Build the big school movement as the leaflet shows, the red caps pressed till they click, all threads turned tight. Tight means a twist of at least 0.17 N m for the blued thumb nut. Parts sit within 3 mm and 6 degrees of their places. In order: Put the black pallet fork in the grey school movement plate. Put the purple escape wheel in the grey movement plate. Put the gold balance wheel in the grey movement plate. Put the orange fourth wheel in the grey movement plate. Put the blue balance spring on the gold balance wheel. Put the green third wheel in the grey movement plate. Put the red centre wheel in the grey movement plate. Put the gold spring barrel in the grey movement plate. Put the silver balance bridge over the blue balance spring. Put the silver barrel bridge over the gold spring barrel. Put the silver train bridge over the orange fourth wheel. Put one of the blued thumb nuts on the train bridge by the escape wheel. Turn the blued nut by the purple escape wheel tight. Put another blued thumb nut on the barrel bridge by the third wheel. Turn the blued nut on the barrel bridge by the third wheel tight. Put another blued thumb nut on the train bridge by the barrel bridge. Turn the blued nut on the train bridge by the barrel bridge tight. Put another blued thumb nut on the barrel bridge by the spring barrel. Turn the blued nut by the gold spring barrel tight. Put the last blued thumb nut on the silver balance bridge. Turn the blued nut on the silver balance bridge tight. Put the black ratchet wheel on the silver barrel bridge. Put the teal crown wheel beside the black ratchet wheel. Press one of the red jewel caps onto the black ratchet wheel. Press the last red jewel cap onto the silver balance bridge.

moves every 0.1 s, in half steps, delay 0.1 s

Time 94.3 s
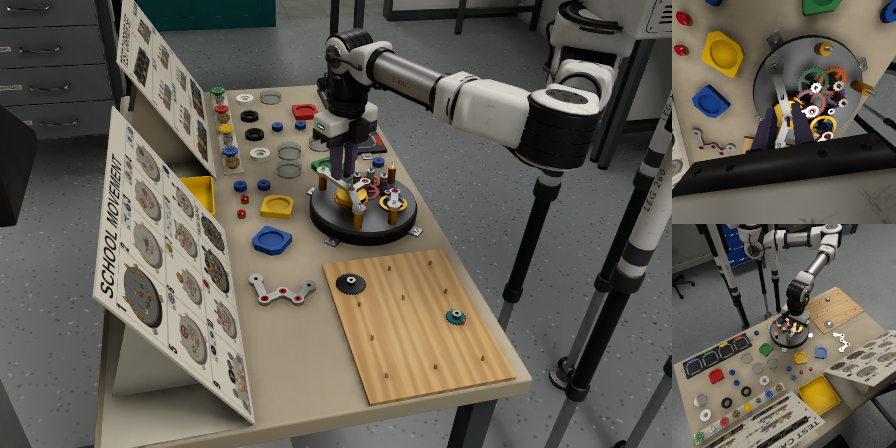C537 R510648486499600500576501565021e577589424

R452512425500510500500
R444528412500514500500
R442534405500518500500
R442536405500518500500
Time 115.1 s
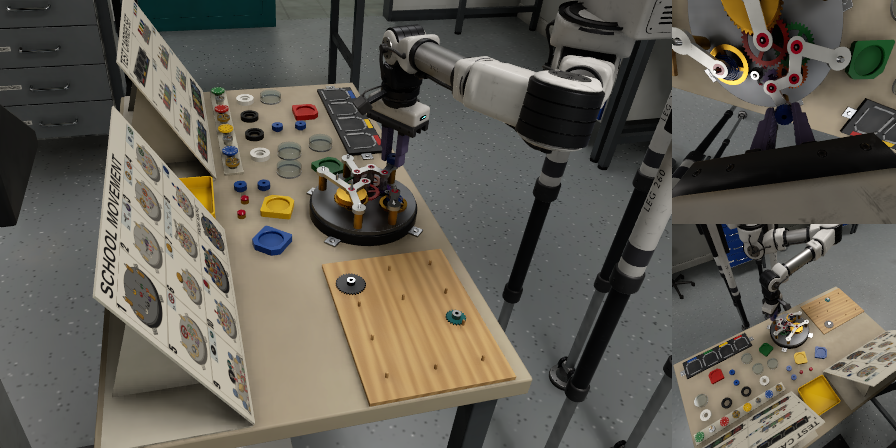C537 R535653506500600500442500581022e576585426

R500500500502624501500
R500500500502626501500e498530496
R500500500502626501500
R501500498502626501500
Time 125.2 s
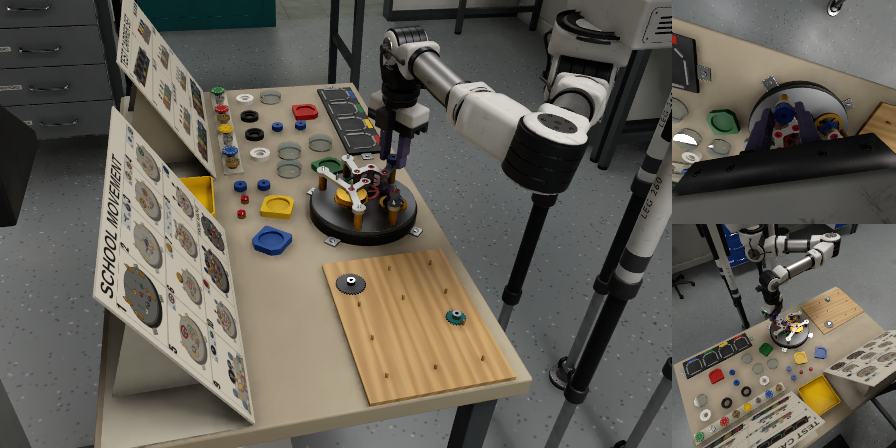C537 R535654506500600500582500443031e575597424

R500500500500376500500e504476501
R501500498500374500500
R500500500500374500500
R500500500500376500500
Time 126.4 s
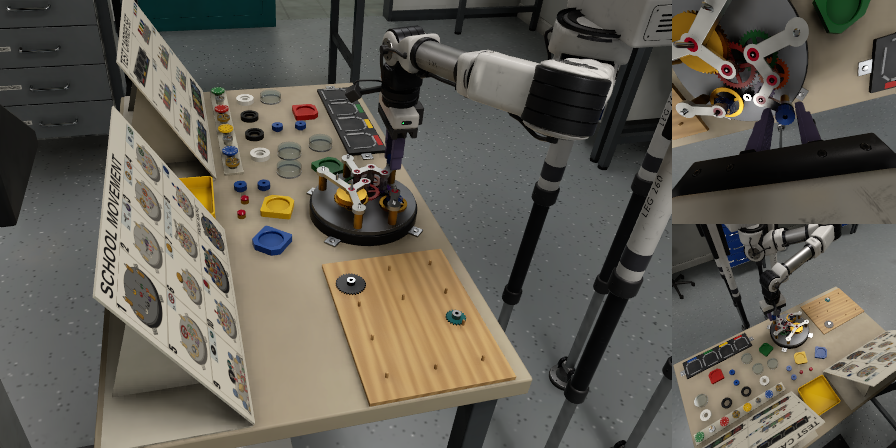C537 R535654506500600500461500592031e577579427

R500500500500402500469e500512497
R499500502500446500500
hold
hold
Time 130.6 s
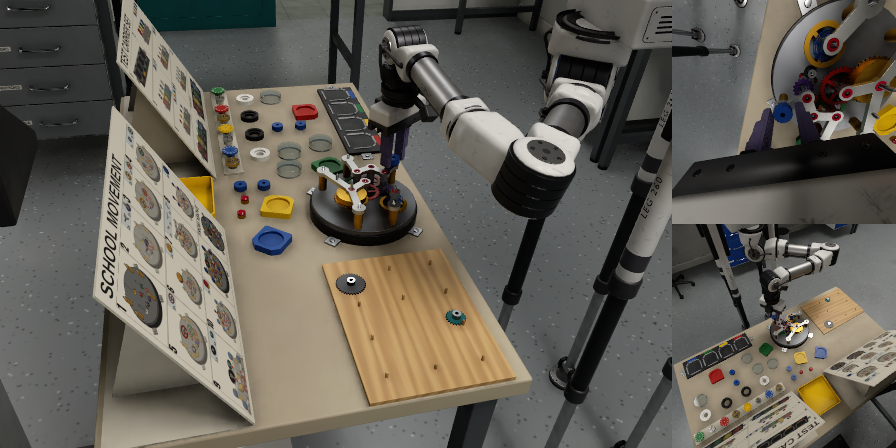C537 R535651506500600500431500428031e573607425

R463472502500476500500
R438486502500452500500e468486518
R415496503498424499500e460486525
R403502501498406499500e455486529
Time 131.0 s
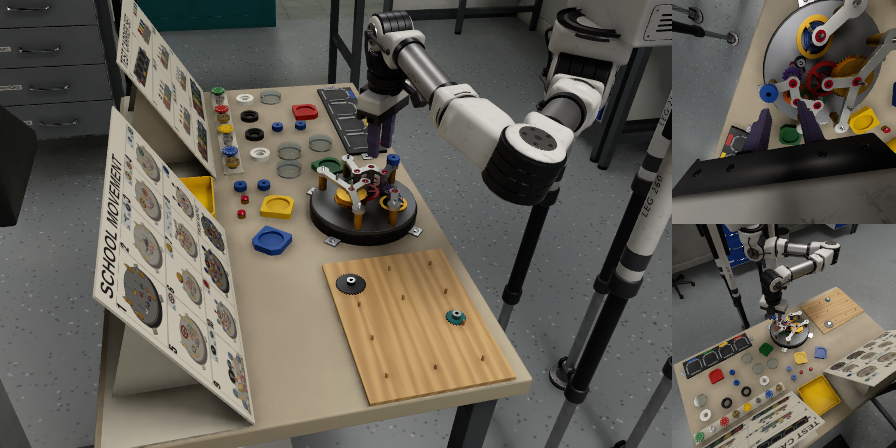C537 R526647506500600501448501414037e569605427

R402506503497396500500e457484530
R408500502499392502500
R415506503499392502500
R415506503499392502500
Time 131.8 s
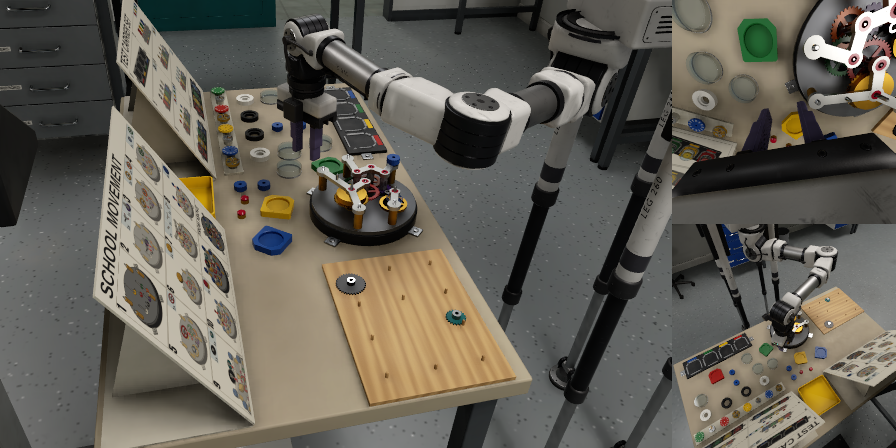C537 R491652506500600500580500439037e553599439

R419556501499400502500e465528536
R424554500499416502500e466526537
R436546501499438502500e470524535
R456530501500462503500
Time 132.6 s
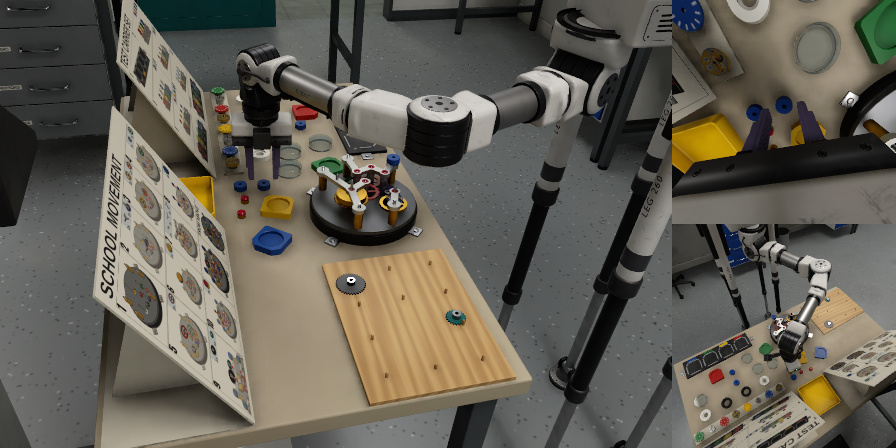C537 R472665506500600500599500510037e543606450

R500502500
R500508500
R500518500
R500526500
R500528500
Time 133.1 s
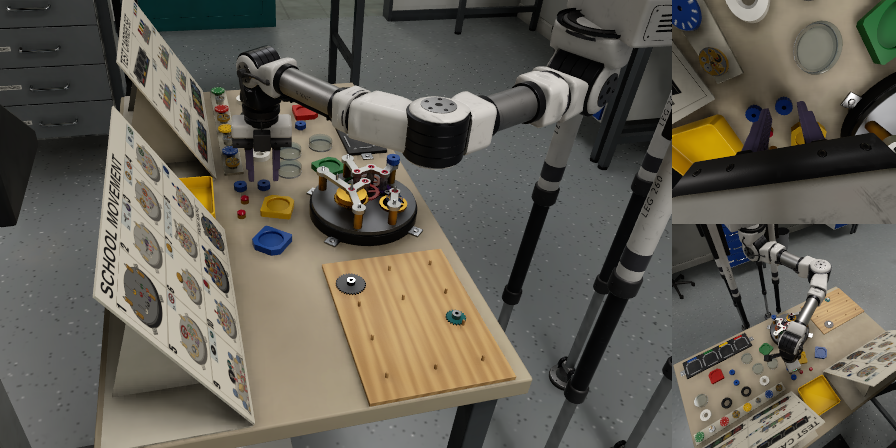C537 R472667506500600500599500511037e543607450

R500522500
R500514500
hold
hold
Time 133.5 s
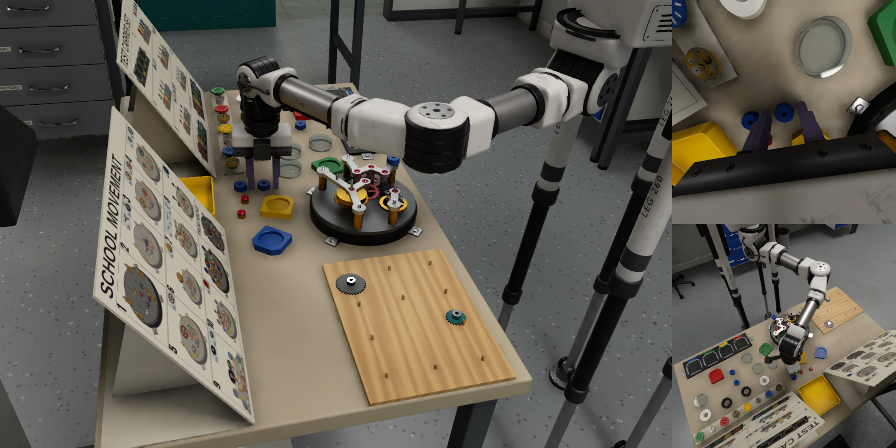C537 R472671506500600500599500510037e542609450

R500500500500500500463
hold
hold
hold
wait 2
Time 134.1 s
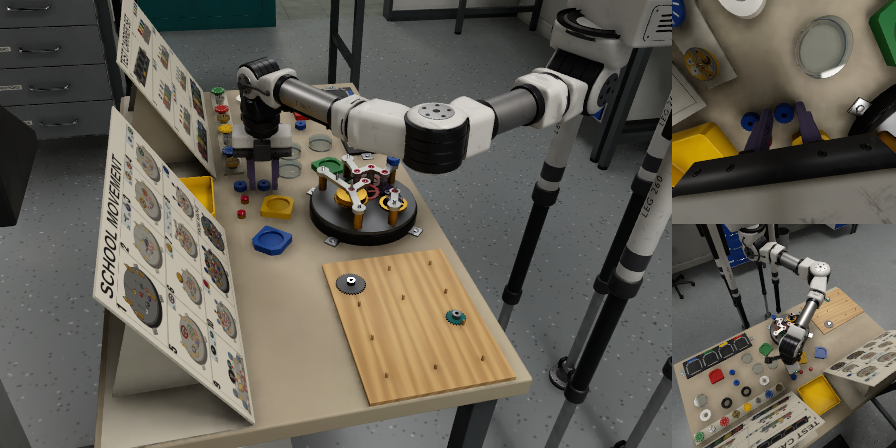C537 R472671506500600500599500510025e542609450

R500498500
R500488500
R500476500
R500464500
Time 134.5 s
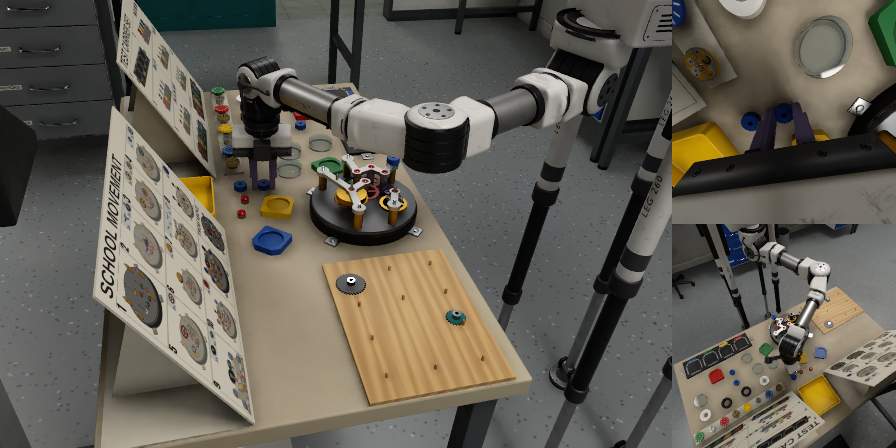C537 R472671506500600500599500510023e542609450

R500460500
R500472500
hold
hold
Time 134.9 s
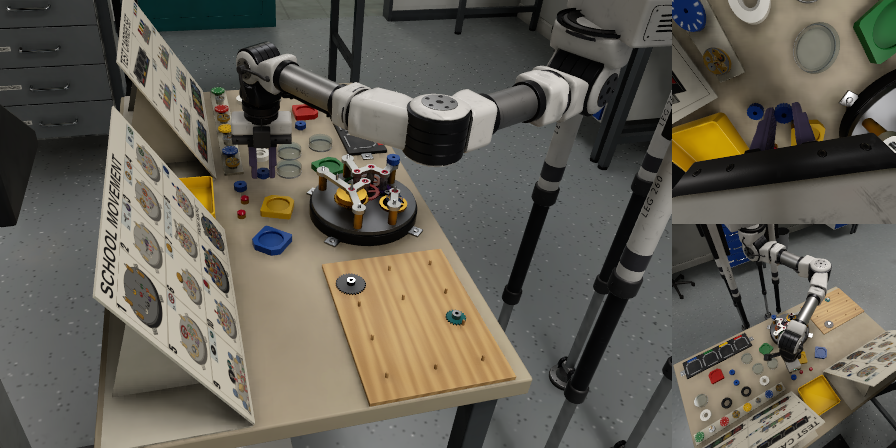C537 R472664506500600500599500510023e543605450

hold
R516486495500460500500
R534474488500418500500
R541468486500392500500
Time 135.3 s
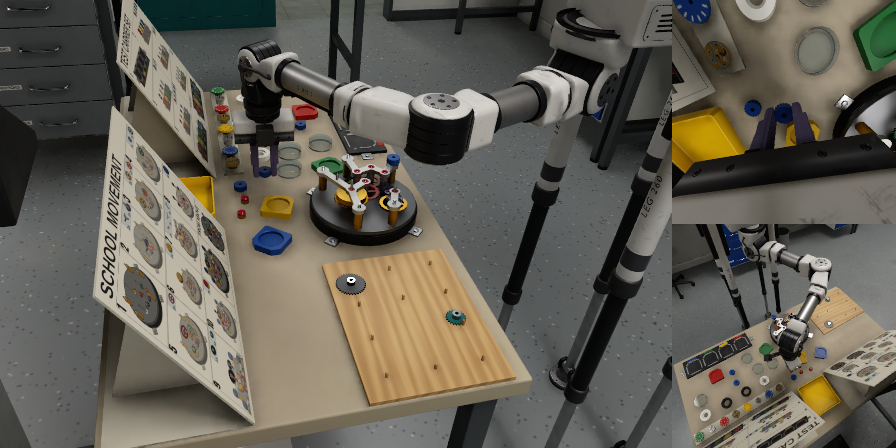C537 R474662506500600500596500527023e543605449

R538474486501388498500
R533476490501386498500
R530478490498386499500e521486479
R529478492498386499500e519486482
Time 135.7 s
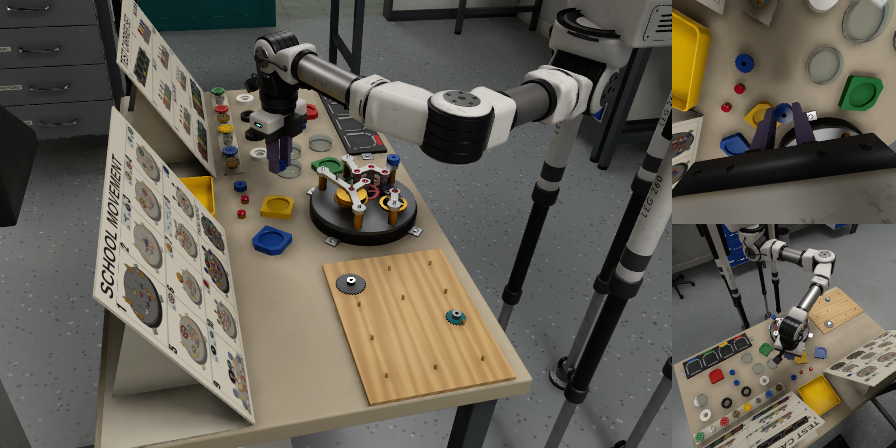C537 R482657503500600500542500591023e549600443

R527478491498386499500e518486483
R527478491500386500500
R529480492500386500500
R527480491501386498500
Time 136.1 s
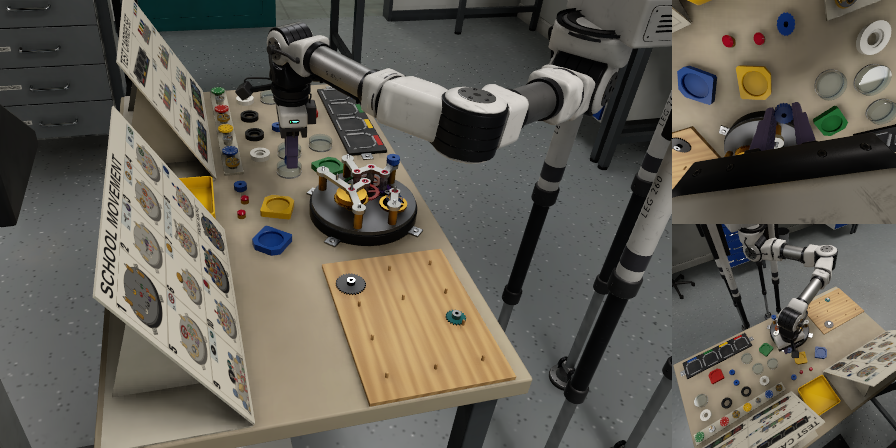C537 R487653502500600500475500597023e552598440

R527480491501386498500
R530480490500386500500
R536482490498386499500
R540488488500388497500e531476479
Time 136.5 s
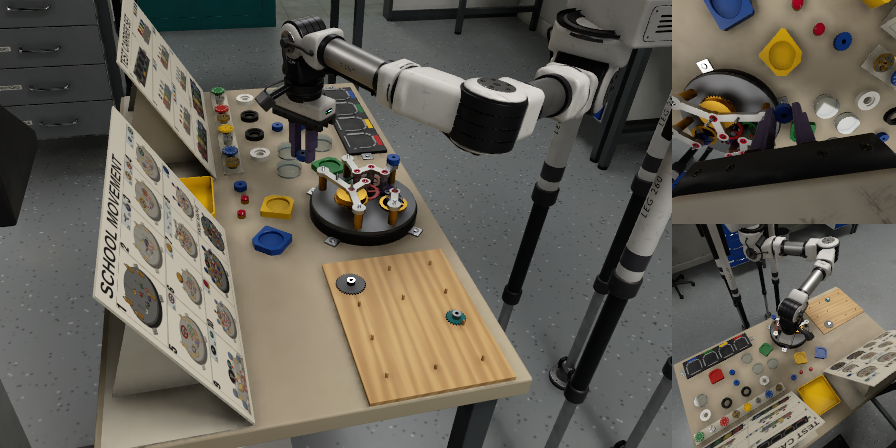C537 R494649500500600500409500542023e558591436

R541494486501394498500e531484479
R534502488500418500500
R526508492498444499500
R512508497498472499500
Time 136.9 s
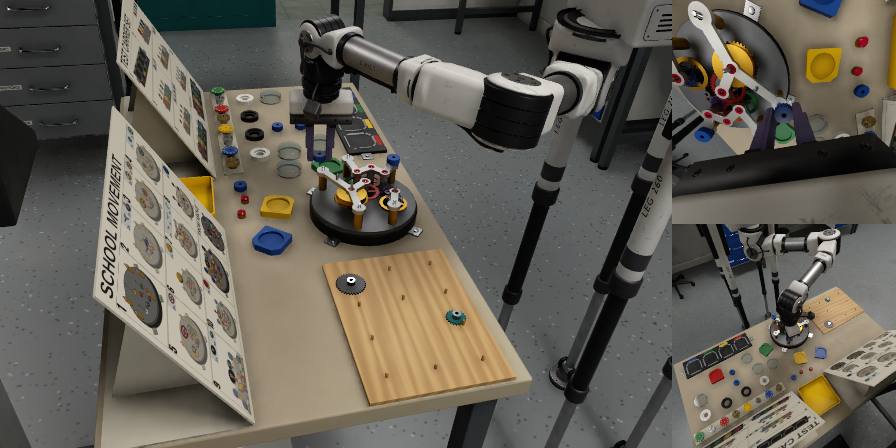C537 R500648498499600500401499489023e563588433

hold
hold
hold
R502504501
R500506503
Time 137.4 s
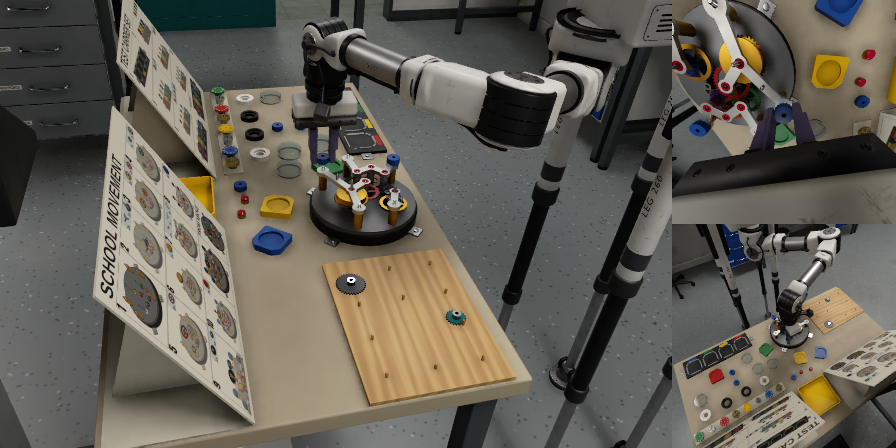C537 R501649497500600500402500481023e564588432

R500510503
R500510500
R501512498
R500510500
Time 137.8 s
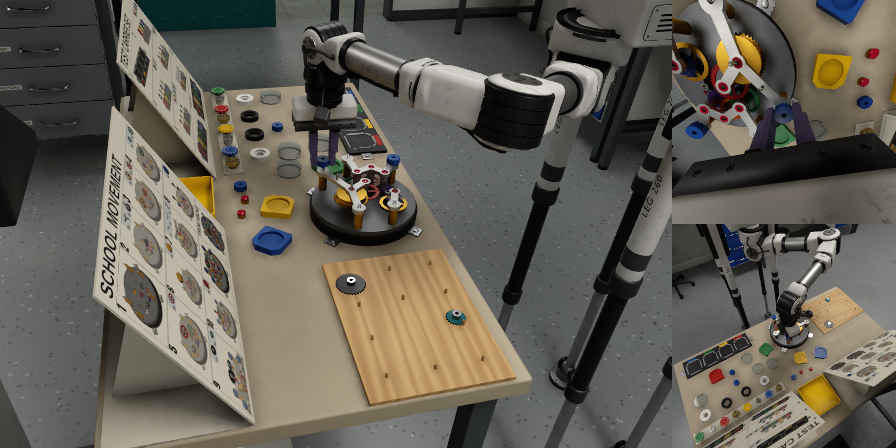C537 R501651498500600500402500481023e564589432

R500510500
R500508500502502501500
R498504499502514501500
R498504499500534500500
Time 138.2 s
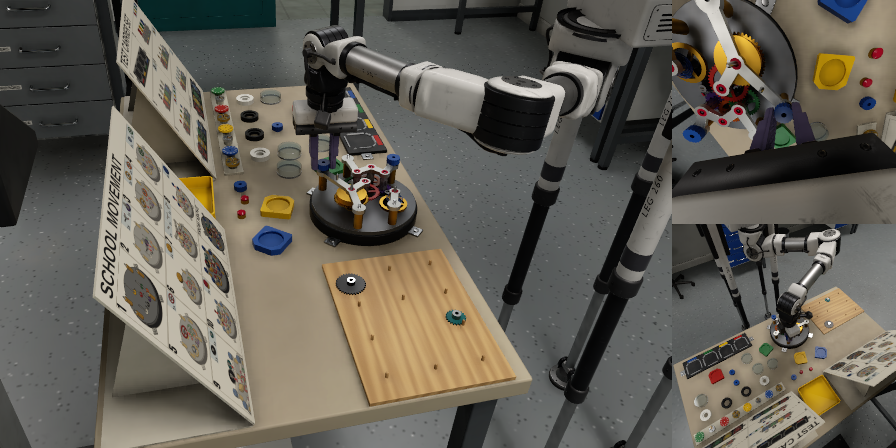C537 R501653498500600500402500482023e564589432

R497504500500570500500
R497504500500602500500
R497504500500622500500
R497504500502626501500
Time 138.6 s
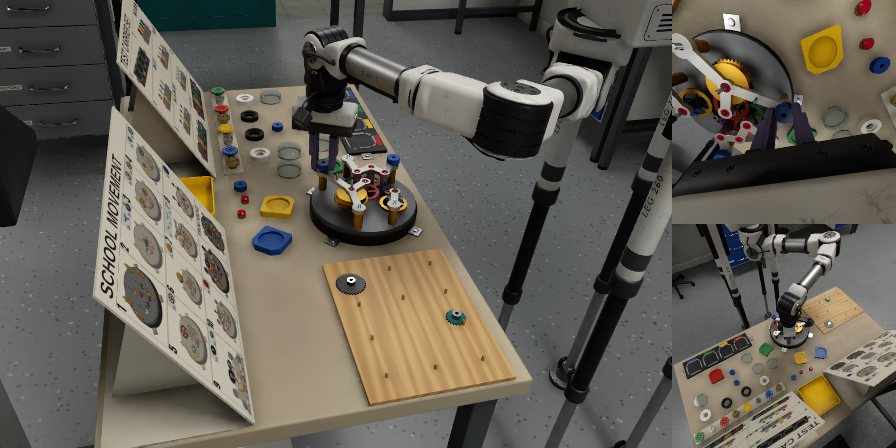C537 R502653498500600500406500533022e563591432

R497504500502626501500e497526498
R497504500502626501500
R497504500502626501500
R497502500502626501500
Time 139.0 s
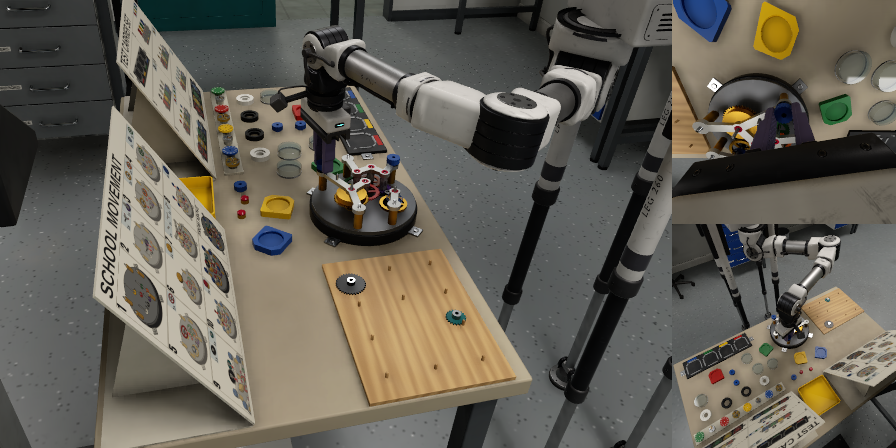C537 R502653497500600500464500593022e563595432

R497502500502626501500
R496502502502626501500
R496502502502626501500e498520499
R496502502502626501500
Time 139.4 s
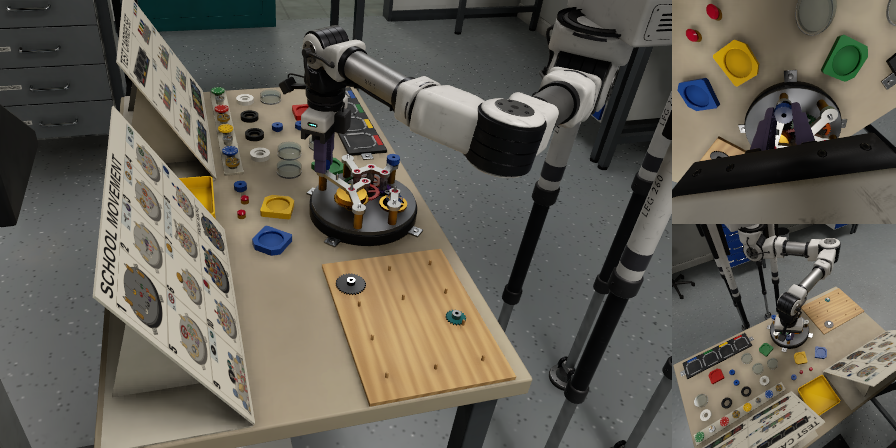C537 R502653497500600499556501583022e562598431

R496502502502626501500
R496502502503626500500
R498502503503628500500
R498502503503628500500
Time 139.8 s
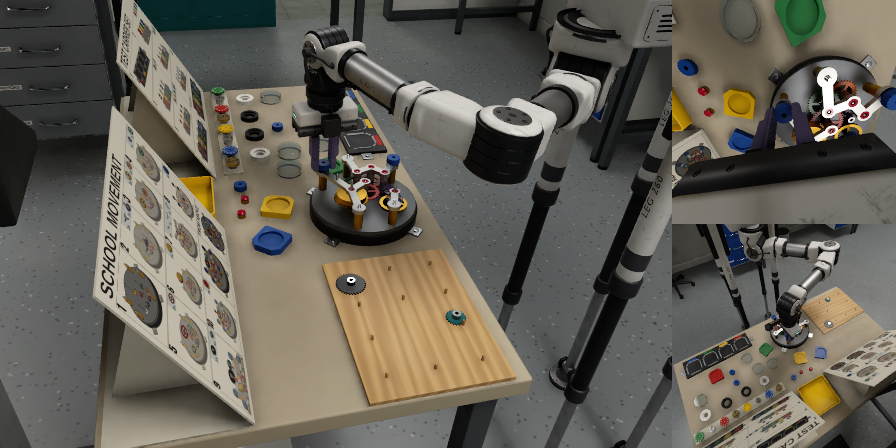C537 R501653497500600499599500512022e562601431

R498502503503626500500
R498502503503626500500
R498502503503626500500e497522500
R498502503503626500500
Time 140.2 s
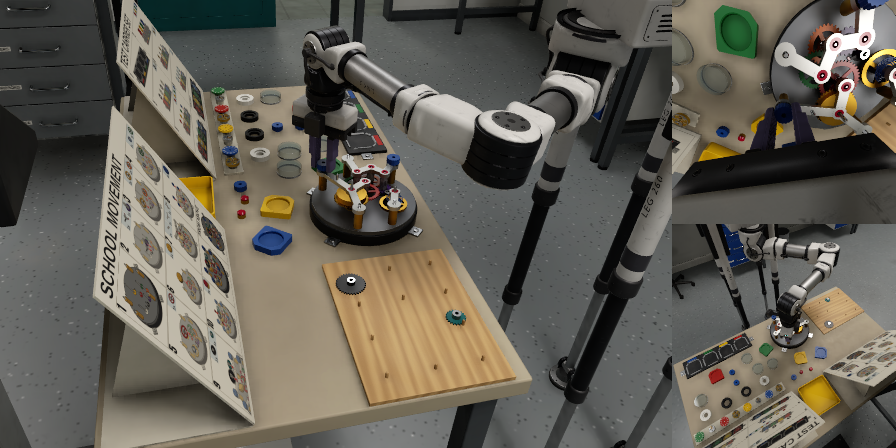C537 R501653497500600499574500433022e562603431

R498502503502626501500
R498502503502626501500
R498502503502626501500
R498502503502618501500
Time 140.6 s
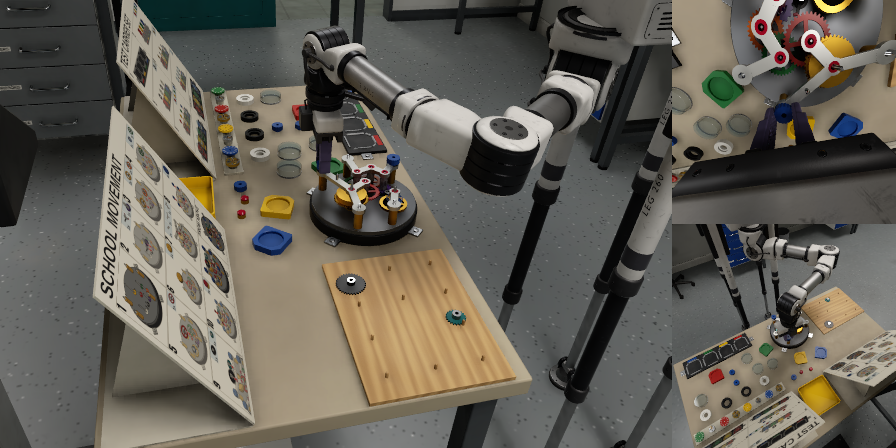C537 R501653497500600499509499400022e562604431

R499502502502580501500
hold
hold
hold
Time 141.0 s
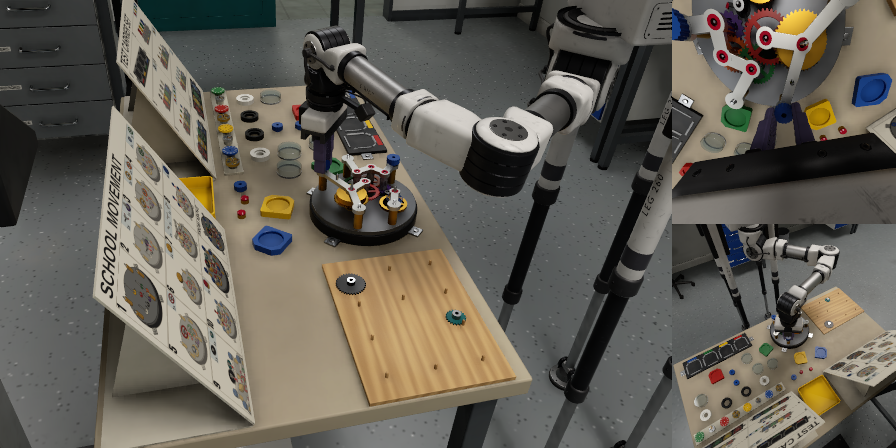C537 R501653497500600499464499407022e562605431

R499502502503502500510
R499502502503502500509
hold
hold
R499502502
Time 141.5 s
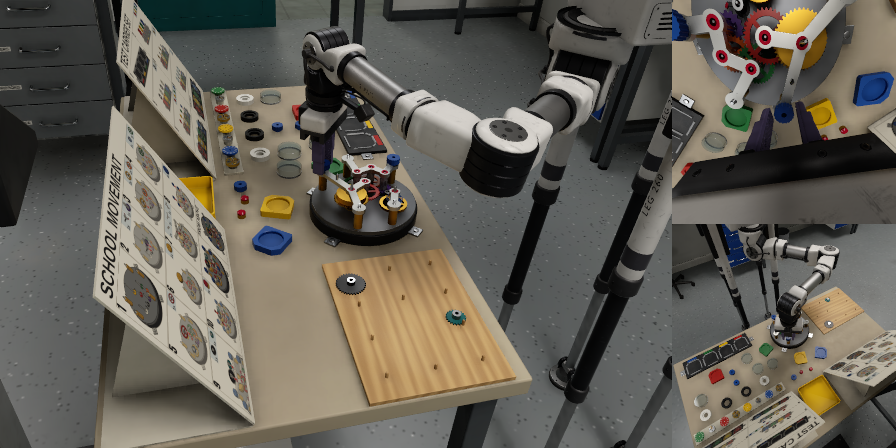C537 R501653498500600500463500407032e562605431

hold
R500500500500474500500
R500500500498428499500e501498498
R500500500498392499500
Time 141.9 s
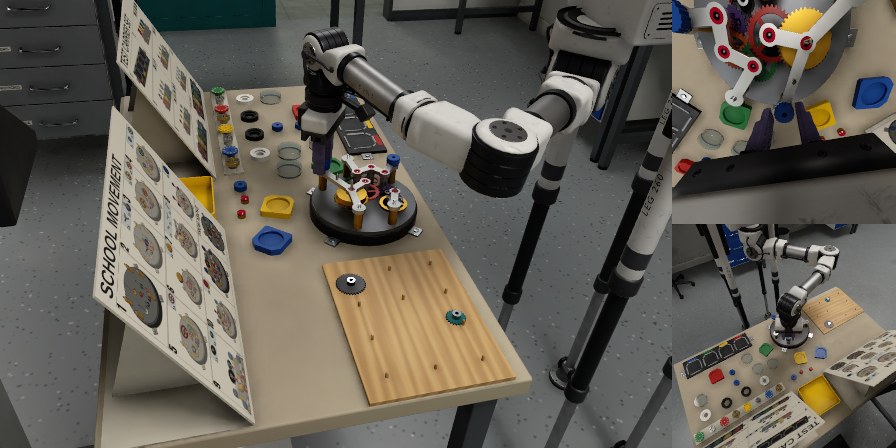C537 R501653498500600500474500403031e562605431

R500500500498378499500
R500498500500376500500e500496500
R501500498500374500500
R500500500500374500500
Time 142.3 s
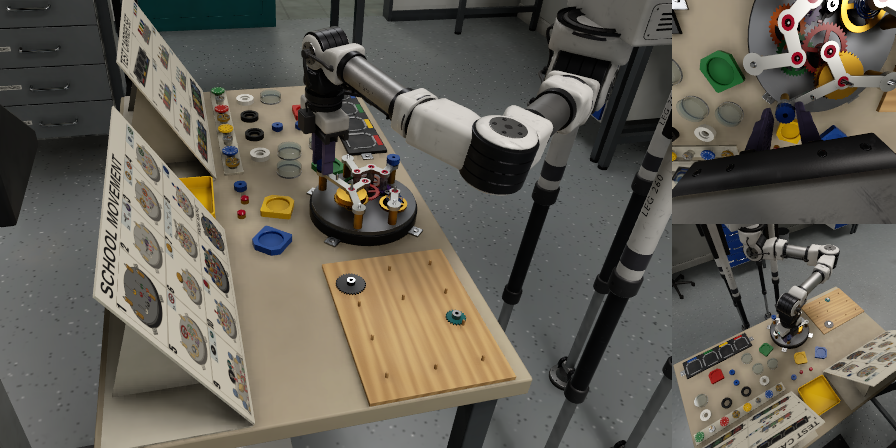C537 R501653498500600500563500422031e562604431

R500502500498376499500
R500500500500376500500
R500500500500376500500
R500500500500376500500
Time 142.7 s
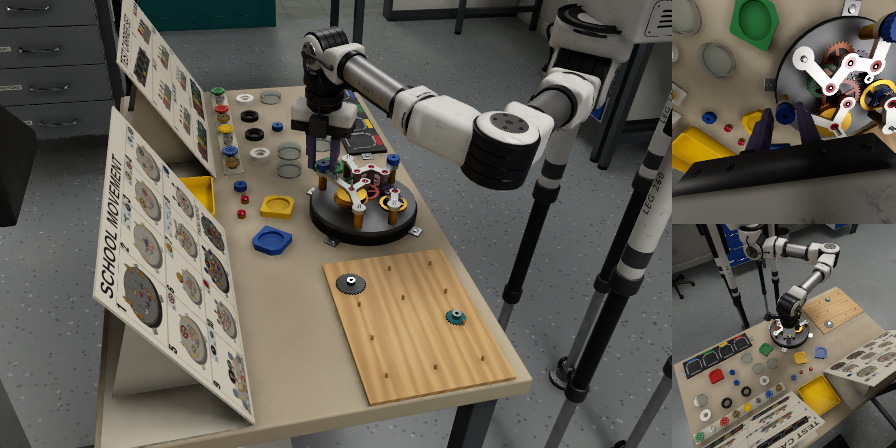C537 R501653498500600500599500486031e562602431

R500500500498376499500
R500500500498374499500
R500500500500374500500
R500500500500376500500
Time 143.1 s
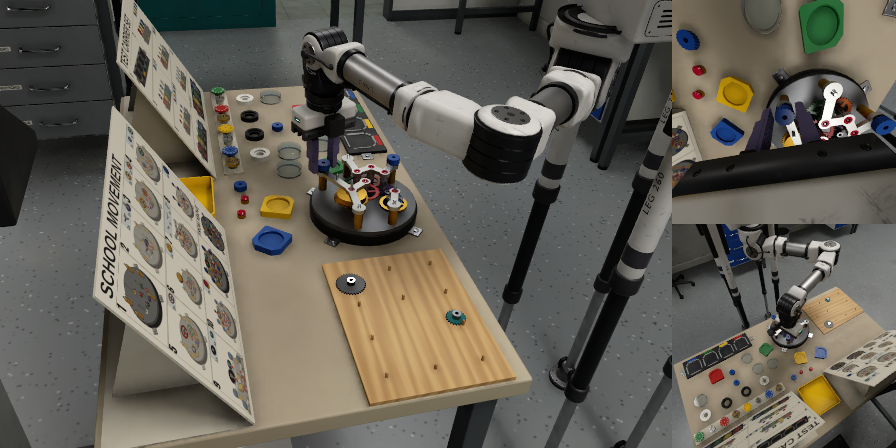C537 R501653498500600500568500573031e562599431

R501500498500376500500
R500500500500376500500e502494501
R500500500500376500500
R500500500500376500500
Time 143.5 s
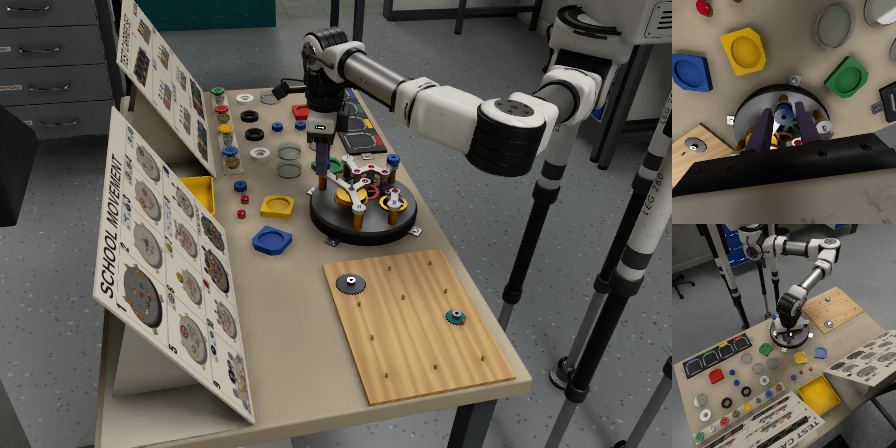C537 R501653498500600500500500600031e562597431

R498498499498374499500
R500500500498374499500
R500500500500376500500
R500500500500402500469e503492500
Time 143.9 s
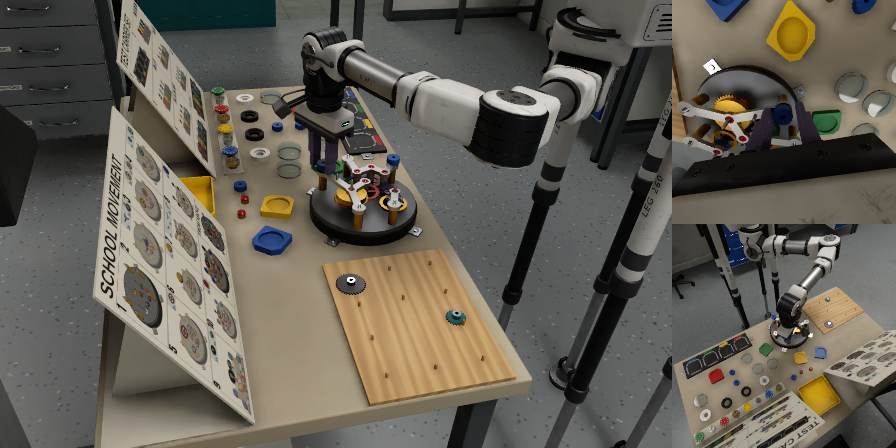C537 R501653498500600500424500565031e563594432

R501500498500446500500
hold
hold
hold
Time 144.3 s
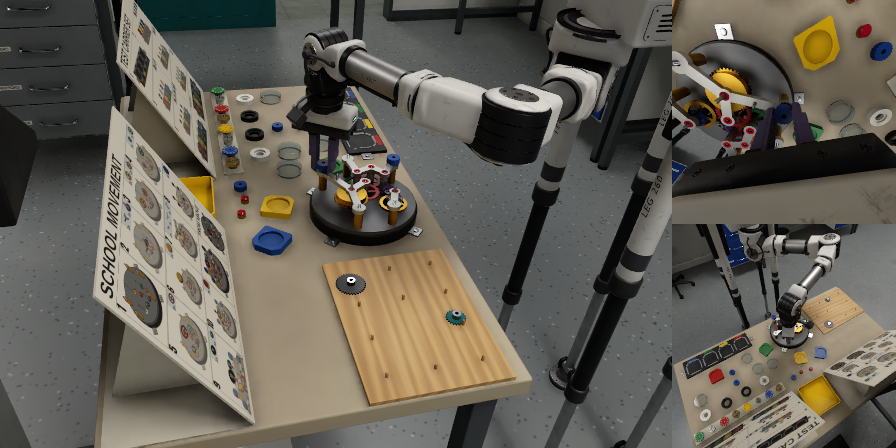C537 R501653497500600500407500536022e563593432

hold
R497500500500528500500
R497500500500574500500
R497500500502610501500
R497500500502624501500
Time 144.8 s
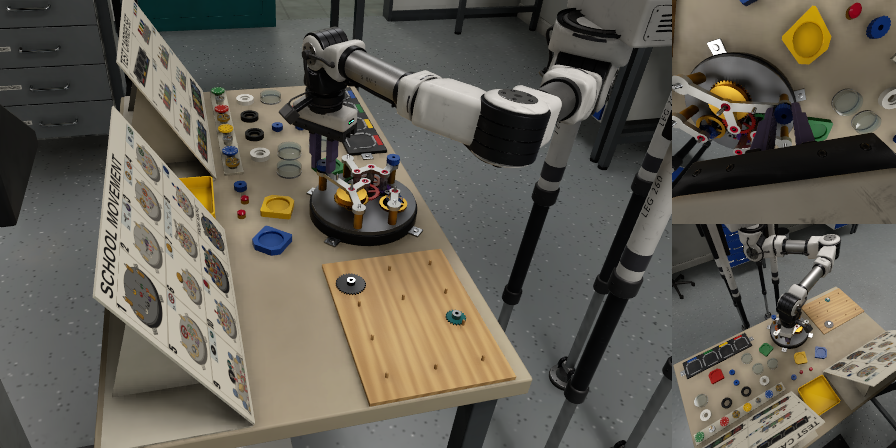C537 R501653497500600500422500562022e563594432

R497500500502628501500
R497500500502628501500
R497500500502628501500
R497500500502628501500
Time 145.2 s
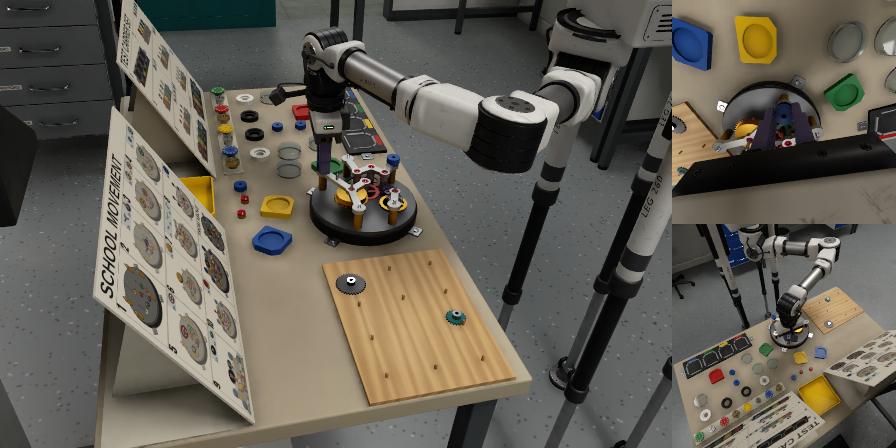C537 R502653497501600499496501600022e563596432

R497500500502628501500e498522499
R498500503503628500500
R498500503503628500500
R498500503503628500500
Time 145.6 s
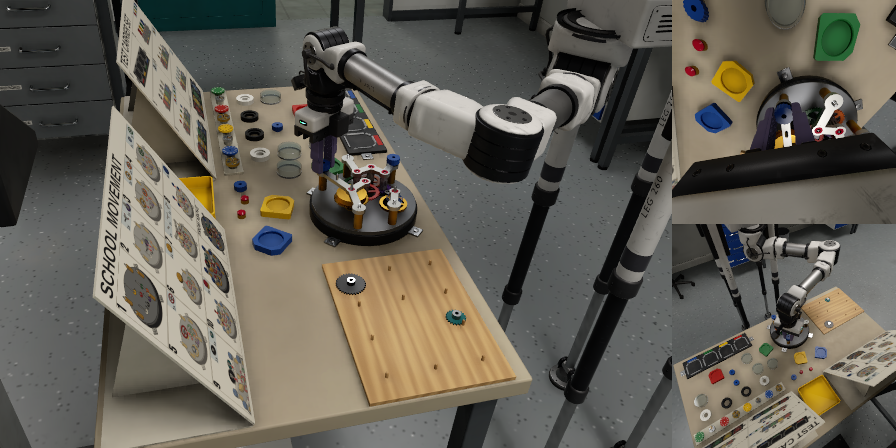C537 R501653497500600499573501568022e562600431

R497500500503628500500
R497500500503628500500
R499500502503628500500
R498500503503628500500
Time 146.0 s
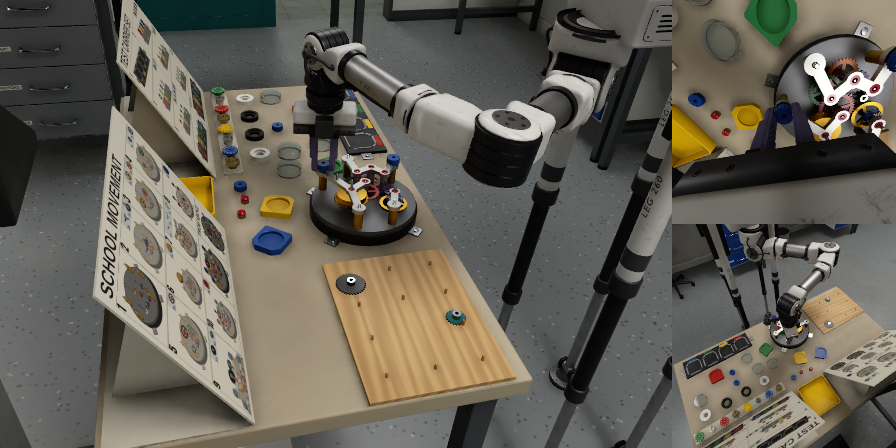C537 R501653497500600499599500489022e562601431

R498500503503628500500
R498500503503628500500
R498500503502628501500e496518502
R498500503502628501500
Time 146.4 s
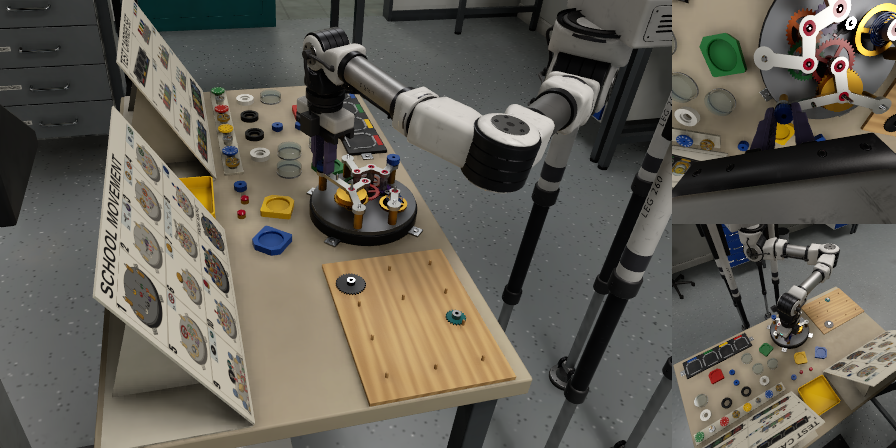C537 R501653497500600499556500417022e562603431

R498500503502628501500
R498500503503628500500
R498500503503602500500
R498500503502556501500
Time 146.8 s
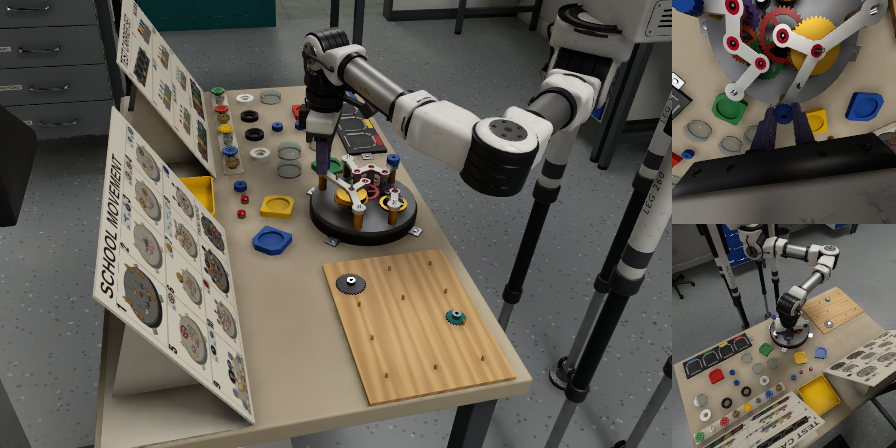C537 R501653497500600499468500405022e562605431

R498500503502520501500
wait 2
R498500503502500501510
R498500503502500501509
hold
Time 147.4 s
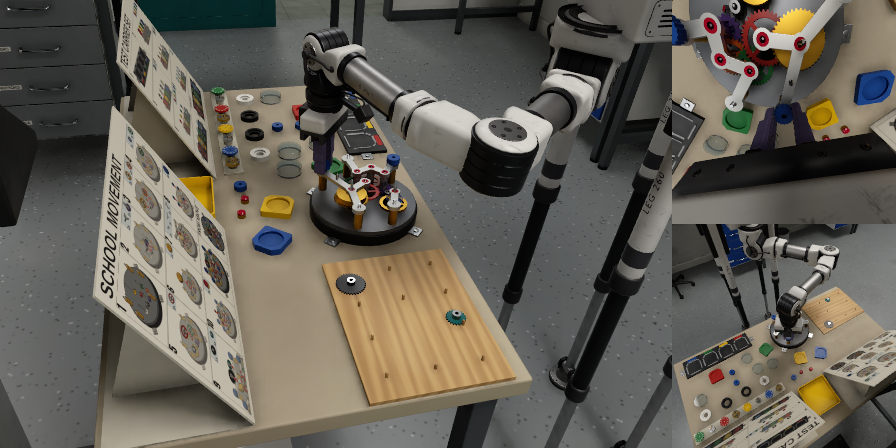C537 R501653497500600499461499408022e562605431

hold
hold
hold
R500500500500494500500
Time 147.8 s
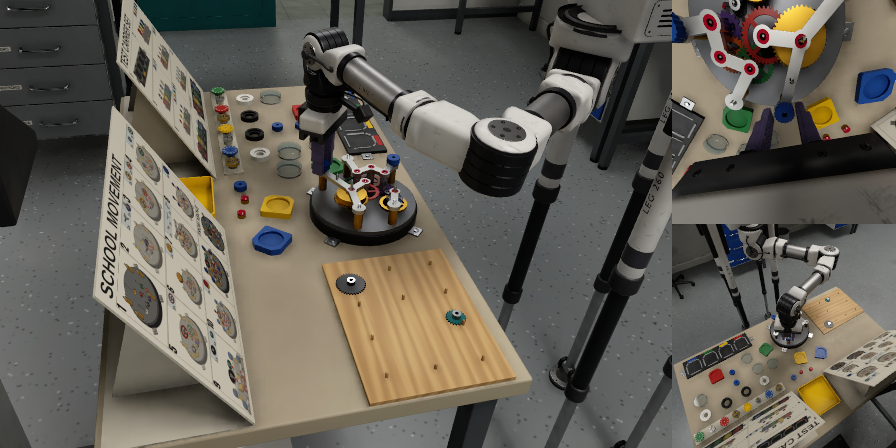C537 R501653498500600500461500408031e562605431

R500500500500454500500
R500500500500408500500
R501500498500382500500
R501500498500376500500
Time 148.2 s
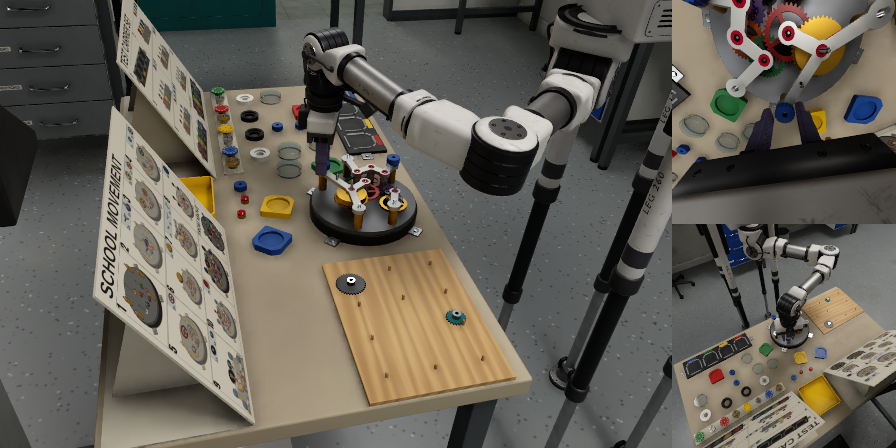C537 R501653498500600500500500400031e562604431

R500500500500376500500e500500500
R500500500500376500500
R500500500501376498500
R500500500501374498500
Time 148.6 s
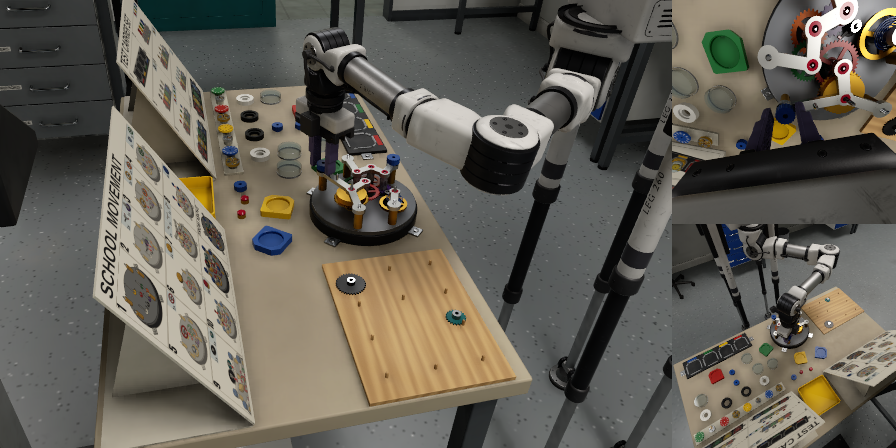C537 R501654498500600500582500442031e562603431

R500500500500374500500
R500500500498376499500
R500500500498376499500e501494498
R500500500500376500500
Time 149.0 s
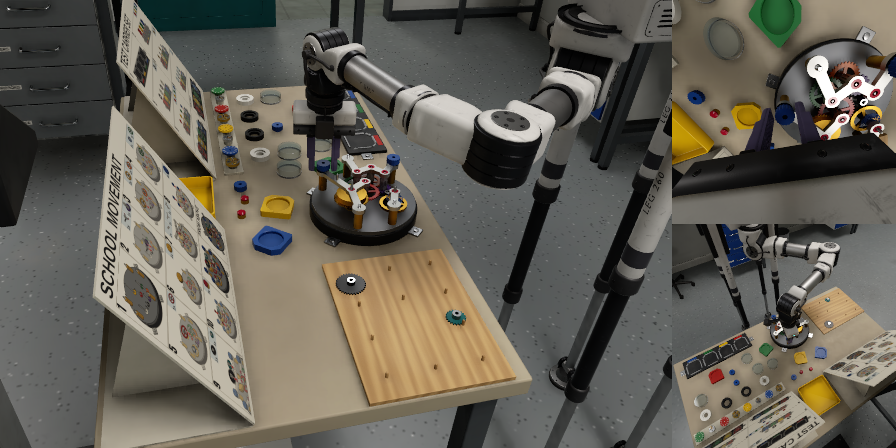C537 R501653498500600500597500524031e562601431

R500500500500376500500
R500500500500376500500
R500500500500374500500e499496502
R500500500500374500500
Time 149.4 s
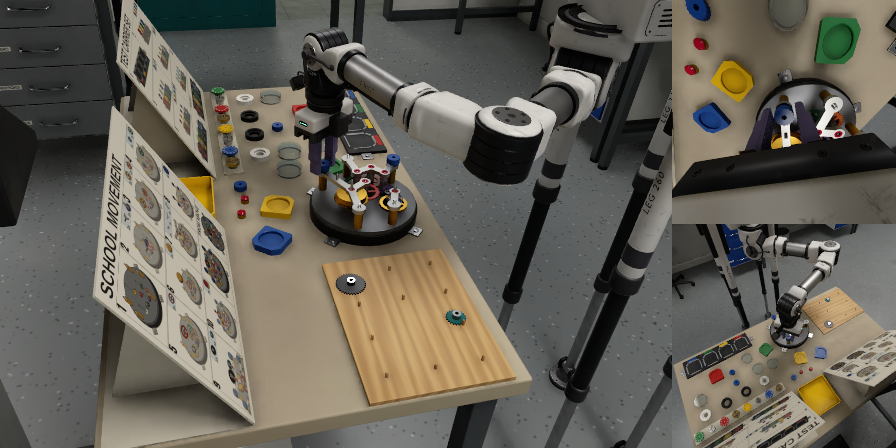C537 R501654498500600500555500584031e562600431

R500500500500376500500
R500500500498376499500
R500498500498376499500
R500500500500376500500
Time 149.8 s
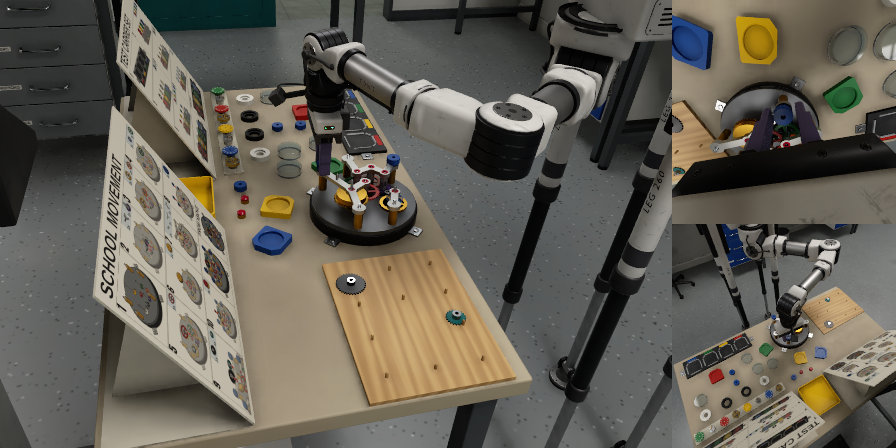C537 R501653498500600500472500596031e562599431

R501500498500376500500
R501500498500382500469e503492500
R500500500500422500500
hold
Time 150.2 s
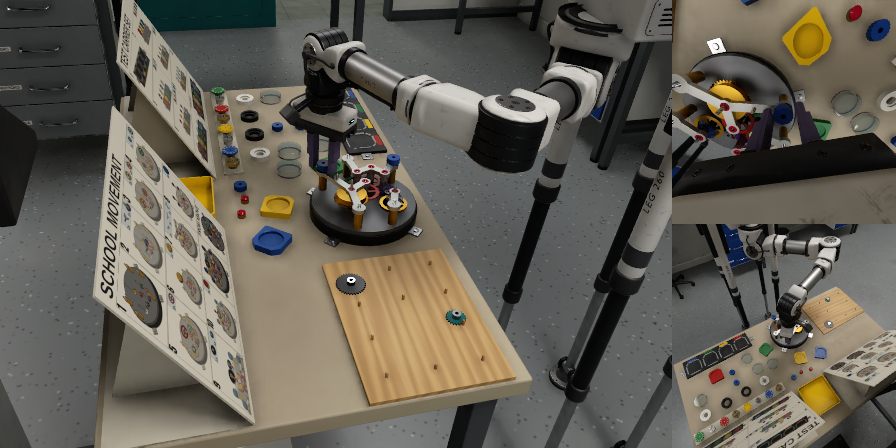C537 R501653498500600500411500545031e563596431

hold
R500500500500500500500
hold
R497500500500508500500
